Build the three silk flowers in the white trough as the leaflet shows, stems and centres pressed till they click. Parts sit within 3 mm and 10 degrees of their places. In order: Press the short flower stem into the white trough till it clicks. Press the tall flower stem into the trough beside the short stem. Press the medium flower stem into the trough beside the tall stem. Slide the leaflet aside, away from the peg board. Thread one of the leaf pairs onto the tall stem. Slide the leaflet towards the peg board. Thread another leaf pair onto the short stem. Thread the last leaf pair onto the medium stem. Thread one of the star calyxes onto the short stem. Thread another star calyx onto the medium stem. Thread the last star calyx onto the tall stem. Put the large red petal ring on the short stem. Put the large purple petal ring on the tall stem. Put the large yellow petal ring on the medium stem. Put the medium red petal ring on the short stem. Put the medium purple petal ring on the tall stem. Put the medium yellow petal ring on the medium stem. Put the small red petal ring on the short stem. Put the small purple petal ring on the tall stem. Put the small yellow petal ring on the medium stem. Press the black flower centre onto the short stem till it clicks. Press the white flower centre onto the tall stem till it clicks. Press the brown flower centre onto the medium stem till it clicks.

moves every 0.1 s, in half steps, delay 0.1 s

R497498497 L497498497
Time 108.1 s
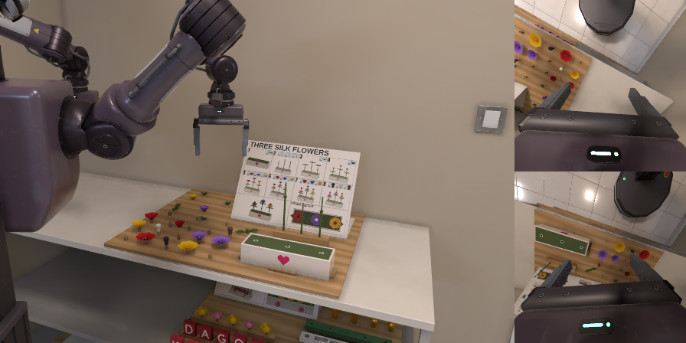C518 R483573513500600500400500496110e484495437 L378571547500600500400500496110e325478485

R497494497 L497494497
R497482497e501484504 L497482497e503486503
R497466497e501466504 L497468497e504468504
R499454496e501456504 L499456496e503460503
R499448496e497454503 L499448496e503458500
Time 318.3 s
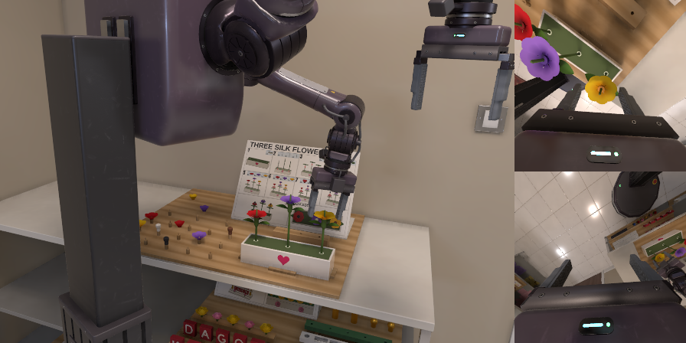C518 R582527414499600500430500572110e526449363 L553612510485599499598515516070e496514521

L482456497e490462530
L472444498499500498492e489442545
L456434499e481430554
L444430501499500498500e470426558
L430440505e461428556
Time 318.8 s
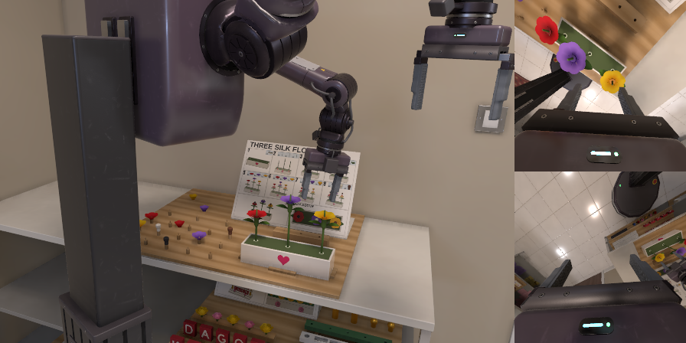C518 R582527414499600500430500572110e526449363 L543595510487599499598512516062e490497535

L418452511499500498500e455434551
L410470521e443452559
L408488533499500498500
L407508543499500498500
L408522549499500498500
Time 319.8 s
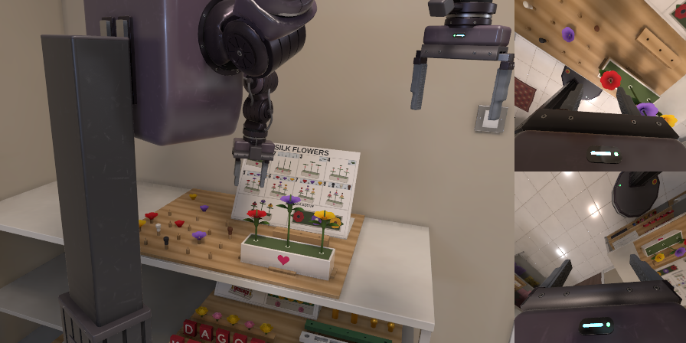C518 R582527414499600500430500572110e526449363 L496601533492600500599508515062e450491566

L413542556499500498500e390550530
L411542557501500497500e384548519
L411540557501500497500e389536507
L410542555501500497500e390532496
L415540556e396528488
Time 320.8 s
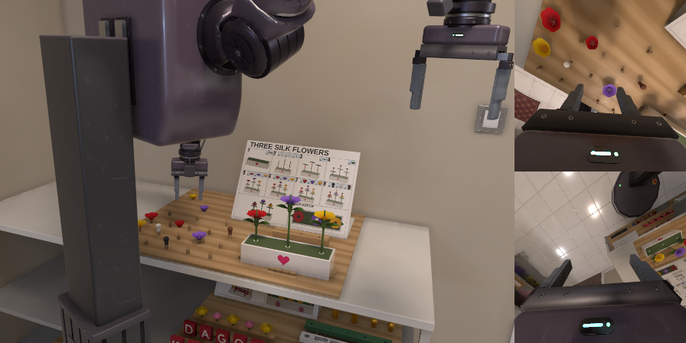C518 R582527414500600500430500572110e527449363 L448625565496600499599504515062e395507562

L413540556501500496500
L416540553
L418538553501500497500
L425536548
L435530541501500497500
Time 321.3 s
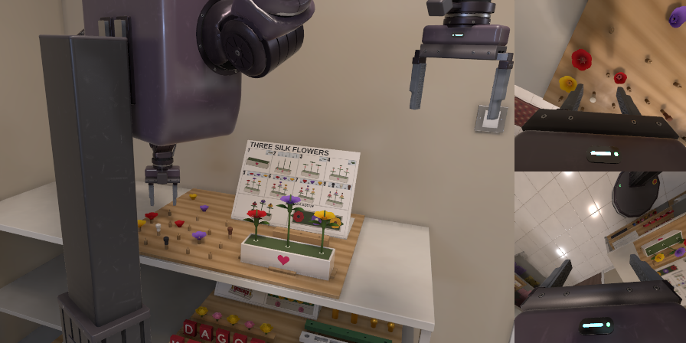C518 R582527414500600500430500572110e527449363 L425637580499600499599501515062e387507558

L449522532
L461516523
L477510513
L487504506
hold
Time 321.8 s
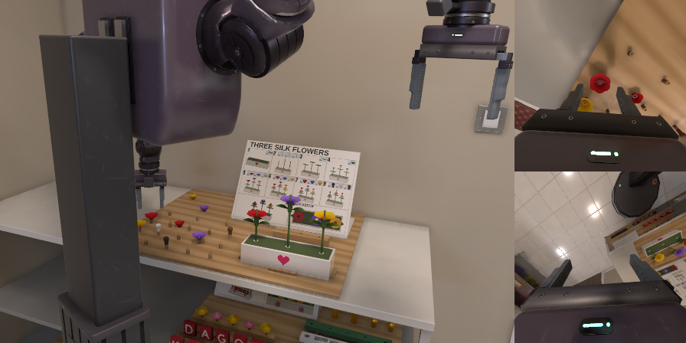C518 R582527414500600500430500572110e527449363 L416641586500600500599500515062e387508557

hold
L499498498
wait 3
L501498497
L505500496
hold
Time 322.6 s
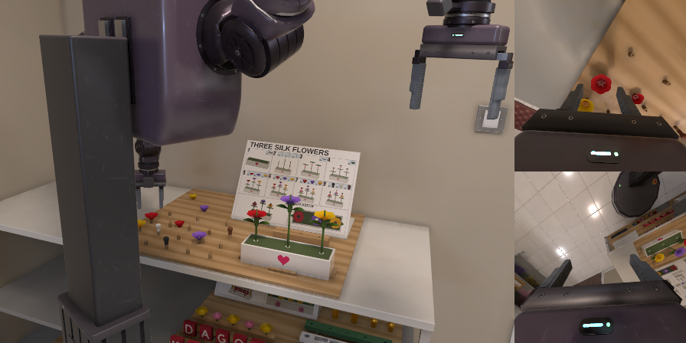C518 R582527414500600500430500572110e527449363 L416641586500600500599500515062e387508558

hold
hold
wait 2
L497514499501500497494
L497532499
L499536496
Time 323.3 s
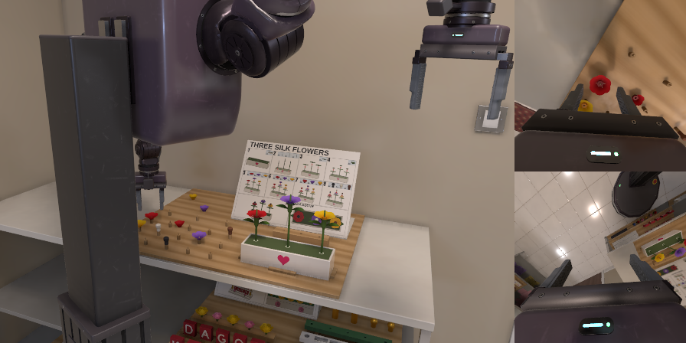C518 R582527414500600500430500572110e527449363 L416645586501600500599499515062e389510559

L499530498
L499516498
hold
L499498498
L499498498500500500482
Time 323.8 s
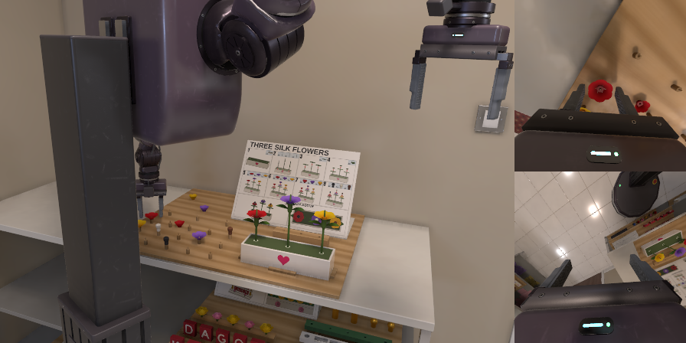C518 R582527414500600500430500572110e527449363 L416649586501600500599499515056e392513560

hold
hold
hold
hold
hold
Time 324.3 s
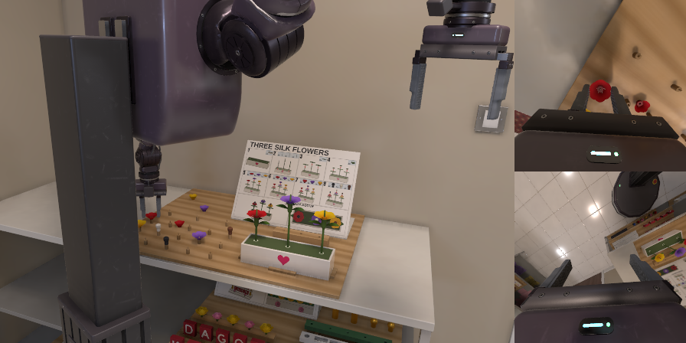C518 R582527414500600500430500572110e527449363 L416649586501600500599499515039e392513560

L499492498
L499484498
L499474498
L499470498
L501478497
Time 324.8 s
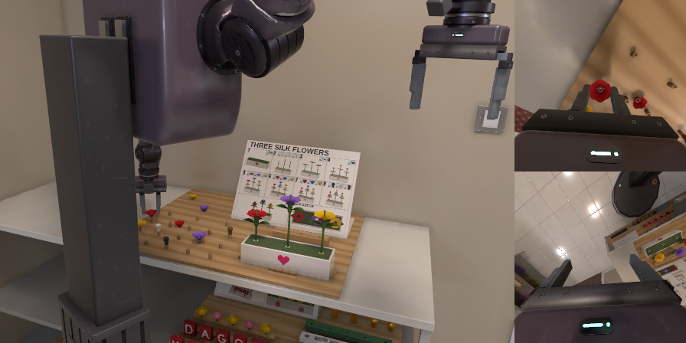C518 R582527414500600500430500572110e527449363 L416644586501600500599499515039e388510558

L505490494501502502500
L514492490501506502500
L526488482500510500500
L539480471500514500500
L553474463500518500500
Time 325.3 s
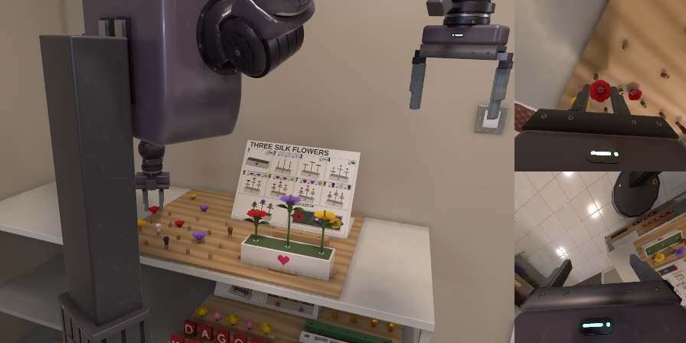C518 R582527414500600500430500572110e527449363 L422641582500600500600500508038e387509558

L565468453500524500500
L573464446500528500500
L581462444500530500500
L585462442500530500500
L585460442499530498500
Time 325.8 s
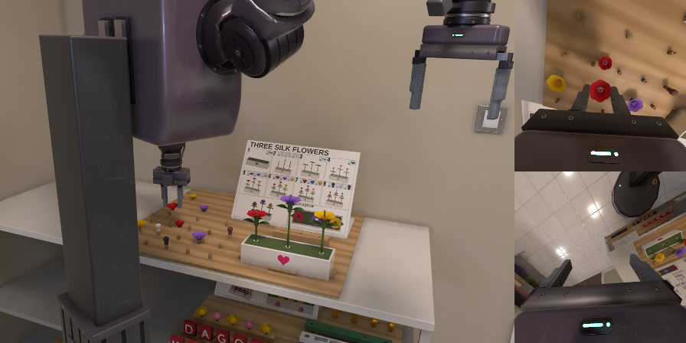C518 R582527414500600500430500572110e527449363 L446630566501600501598500478038e391508560

L584460441498530501500e545502524
L584460441498530501500e561502527
L582460441500530500500e566502526
L584460441500530500500e573500526
L584460441500530500500e584502522
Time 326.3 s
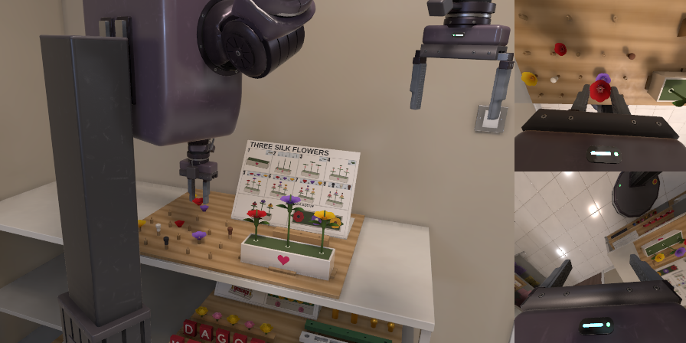C518 R582527414500600500430500572110e527449363 L467620552501600500588500453038e407509566

L583460443500530500500e589498519
L583460443500530500500
L582460441500530500500
L579462442498530501500
L572466449498528501500
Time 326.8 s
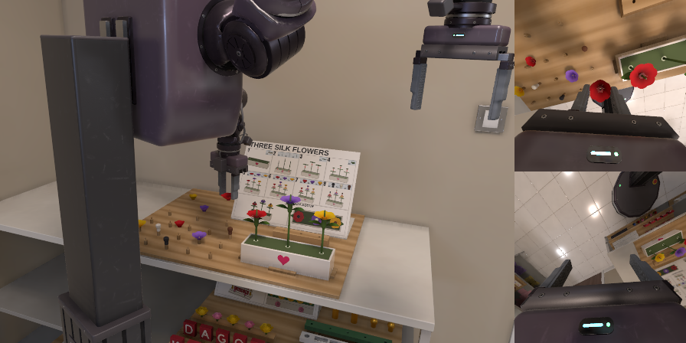C518 R582527414500600500430500572110e526449363 L491609536500600500571500429038e433508569

L564472455499524498500
L550480464499520498500
L536490474500514500500
L524496484500508500500
L512500490500506500500
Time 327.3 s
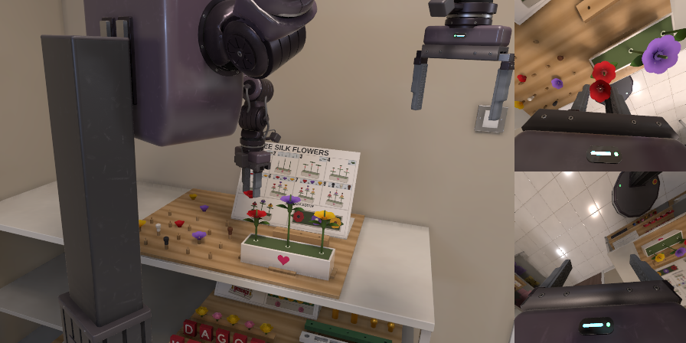C518 R582527414500600500430500572110e526449363 L504605527500600500558500419038e448508566

L503504495
L499504498
hold
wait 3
L496500501
L494500502
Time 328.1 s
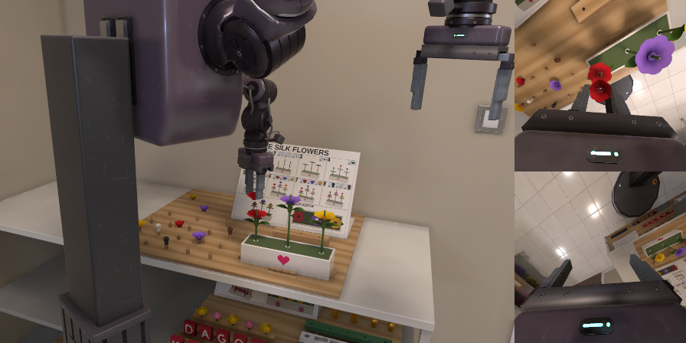C518 R582527414499600500430500572110e526449363 L505606526500600500557500418038e449508566

hold
hold
hold
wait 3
L506508506499502498500
L512520511499504498500
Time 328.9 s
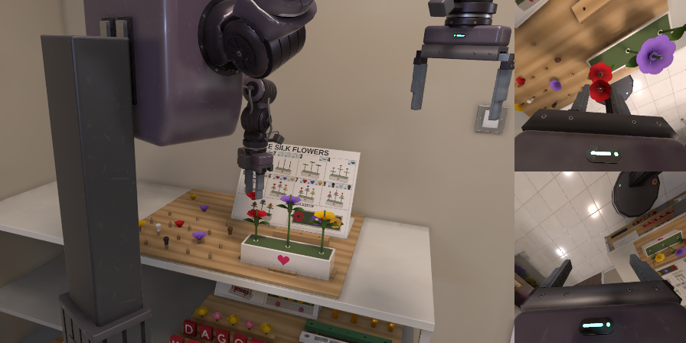C518 R582527414499600500430500572110e526449363 L505606526500600499557499418038e449509566

L509528508500504500500e517508493
L504532505
L501526502
L497516499
L497510499
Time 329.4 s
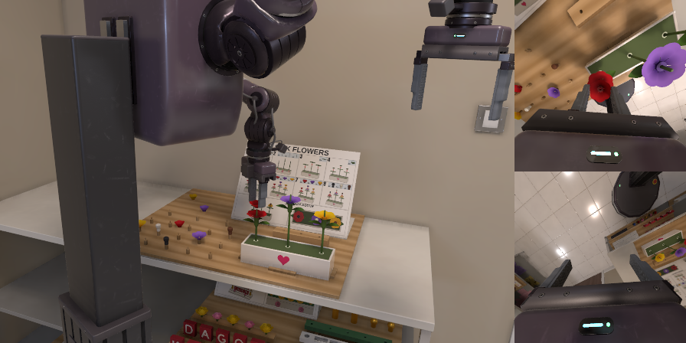C518 R582527414499600500430500572110e526449363 L508613528500600499555499416038e452512565

L496508499
hold
L498500501
hold
hold
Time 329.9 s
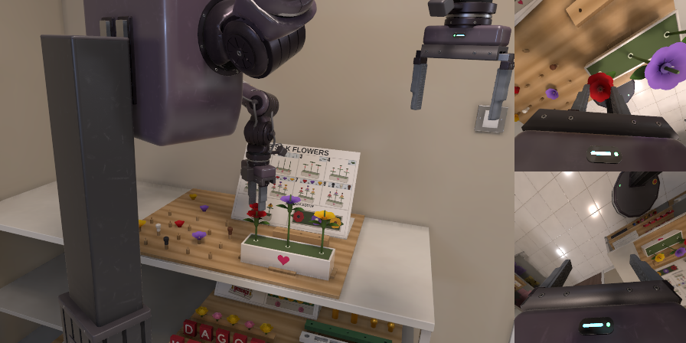C518 R582527414499600500430500572110e526449363 L507615528500600499555499416038e452512564

hold
L496506501
L496514501
L497514499
L497512499500500500520
hold
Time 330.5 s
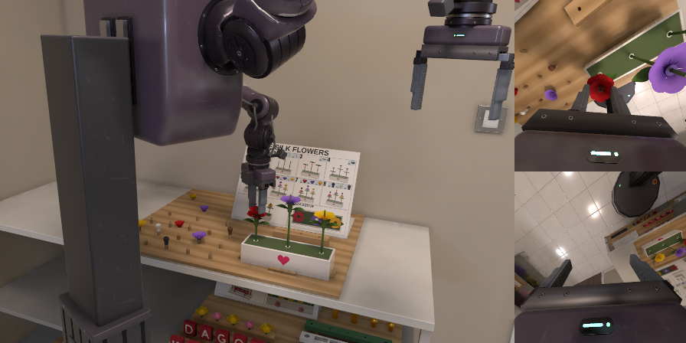C518 R582527414499600500430500572110e526449363 L507618528500600499555499416038e452514564

hold
L498500501
hold
hold
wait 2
L497496499
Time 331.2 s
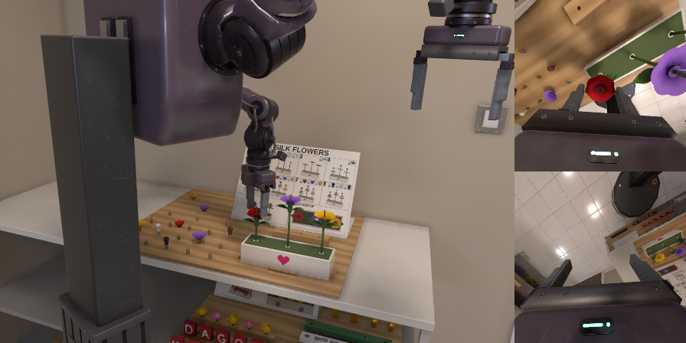C518 R582527414499600500430500572110e526449363 L507618528500600499555499416058e452514564

L496492499
L492484502
L487476504500500500504
L478470509500498500500
L465470515
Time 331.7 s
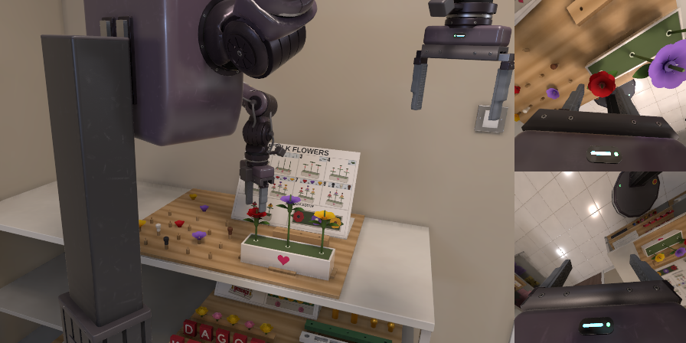C518 R582527414499600500430500572110e526449363 L504613530500600499555499417058e449511565

L454478520500498500500
L443490526500496500500
L434510531500496500500
L428530533500496500500e433502508
L426548533500496500500e436508503
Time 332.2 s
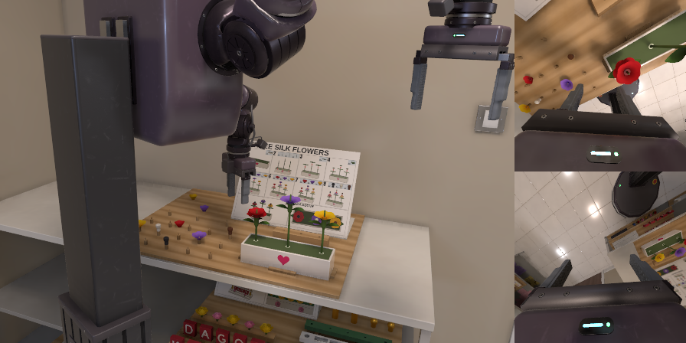C518 R582527414499600500430500572110e526449363 L489614537500600500558499418062e432509569

L428560533500496500500e441514499
L428570533502496499500
L430572532502494499500
L435564528
L443556524500496500500
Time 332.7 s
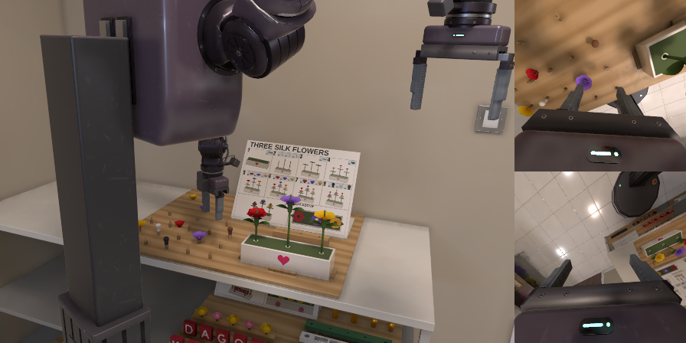C518 R582527414500600500430500572110e527449363 L470632546500600500561500421062e417514568

L456544520
L467532514
L481520508
L490510503
hold
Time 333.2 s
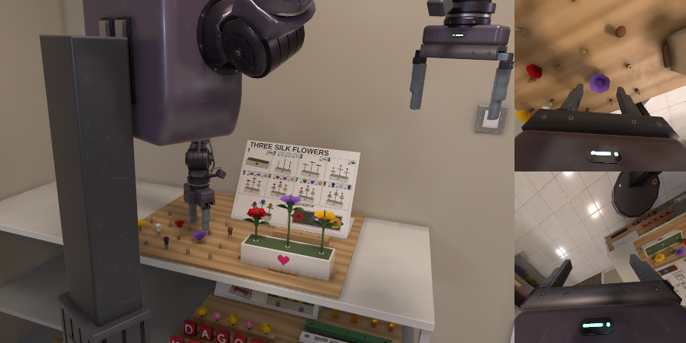C518 R582527414500600500430500572110e527449363 L463641549500600500562500422062e413517567

L496500499500498500500
L497498499
hold
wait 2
L499500498
L501500497
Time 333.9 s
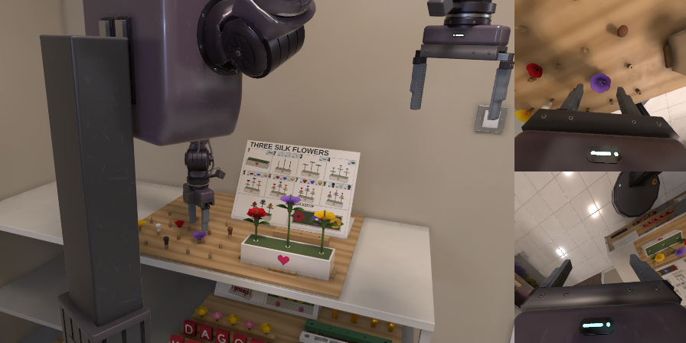C518 R582527414500600500430500572110e527449363 L463641549500600500563500422062e413517567

hold
hold
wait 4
L497508499500500500494
L498520501
L498528501
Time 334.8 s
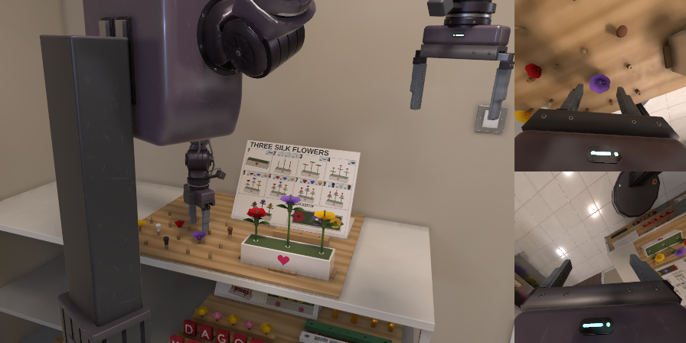C518 R582527414500600500430500572110e527449363 L463642549500600500563500422062e414518566

L498530501
L497526499
L497518499e498518494
hold
hold
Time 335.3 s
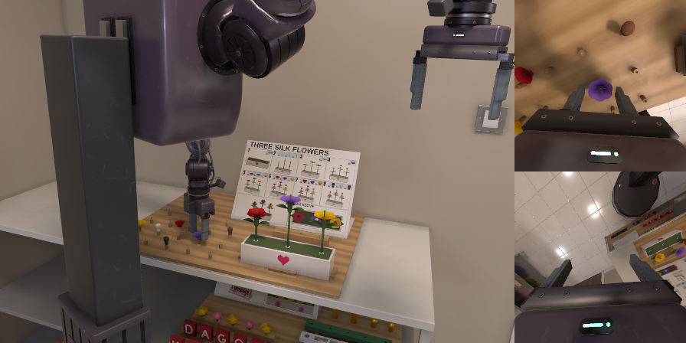C518 R582527414500600500430500572110e527449363 L463649549500600500563500422056e416522565

L500498500
L500500500502500499482
hold
hold
hold
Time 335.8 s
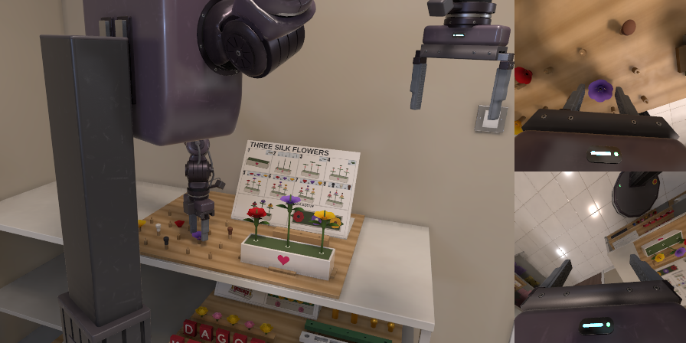C518 R582527414500600500430500572110e527449363 L463649549500600501563500422056e416523565

hold
hold
hold
hold
hold
hold
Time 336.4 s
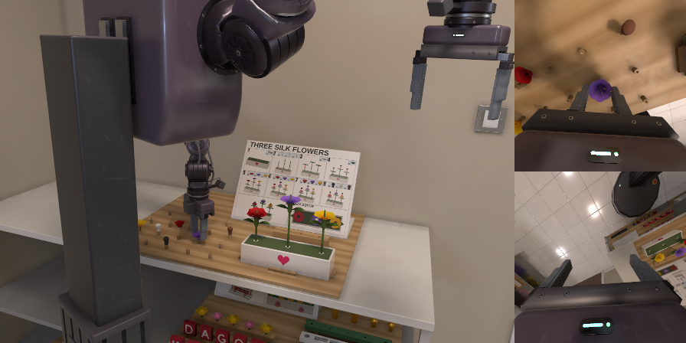C518 R582527414500600500430500572110e527449363 L463649549500600501563500422040e416522565

hold
L499492498
L499484498
L498476501
L498472501
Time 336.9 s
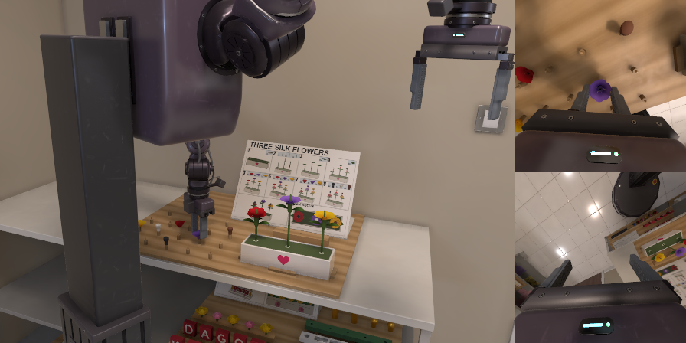C518 R582527414500600500430500572110e527449363 L463647549500600501563500422039e414521566

L499478496
L501488496
L507484489
L514474483
L521460475
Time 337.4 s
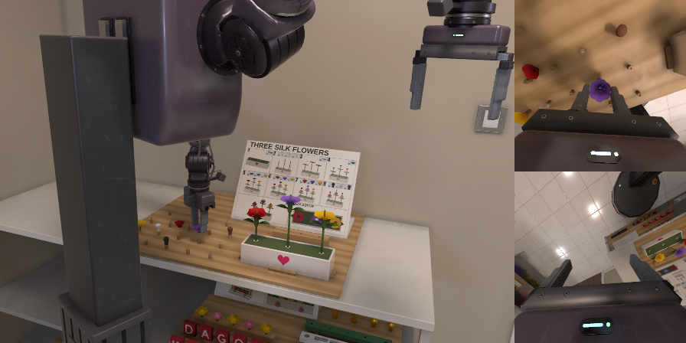C518 R582527414500600500430500572110e527449363 L464641548500600500563500422039e413519566

L529448466
L539436457
L546428452
L554424452e554482511
L561424452
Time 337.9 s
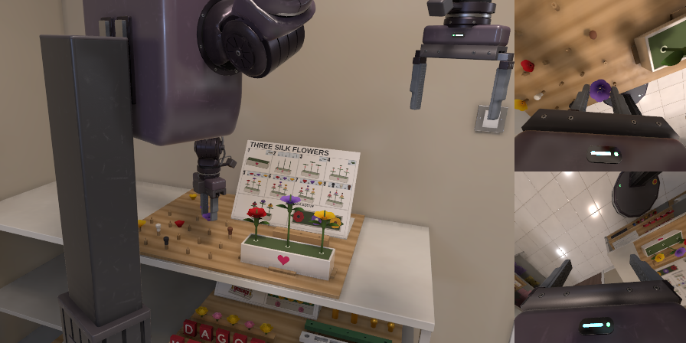C518 R582527414500600500430500572110e527449363 L475624537500600501563500422039e421515568

L568426456
L573430459500498500500
L579434463e594468494
L582436466e603442489
L587440471e602440479
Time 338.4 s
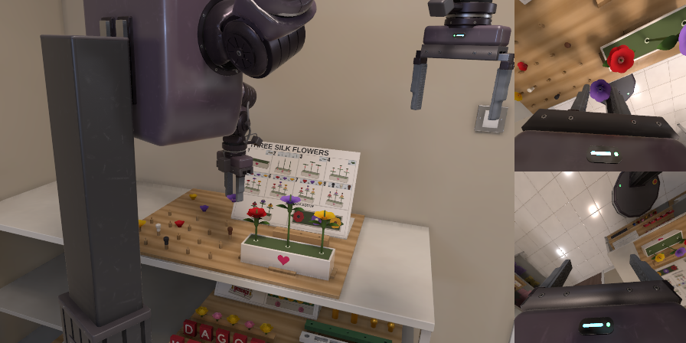C518 R582527414500600500430500572110e527449363 L496605526501600501564500423039e445506567

L589444475e594444471
L585450478e580446467
L581458479e570452464
L568468483500498500500e562462462
L555474487e545472469
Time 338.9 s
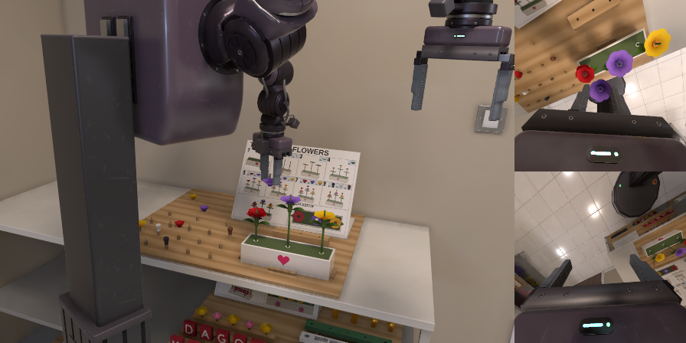C518 R582527414499600500430500572110e526449363 L520591519500600501564501423039e467492558

L537486491
L522494495
L512498498
L504502499
hold
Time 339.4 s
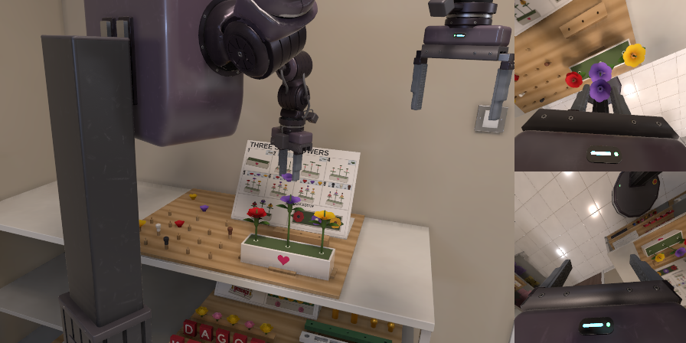C518 R582527414500600500430500572110e526449363 L529589517500600501564501424039e472491554

hold
hold
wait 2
L494498502
hold
hold
